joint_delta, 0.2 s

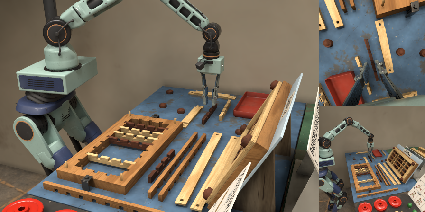R joints -27 56 -21 76 21 52 98, 609 149 73, -1 -1 -100, -99 11 1, 22. Torso joints 356. Base. Camera 871 -1296 658, -29 88 -38, 95 30 -3

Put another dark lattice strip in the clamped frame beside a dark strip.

R505506506503505486493500
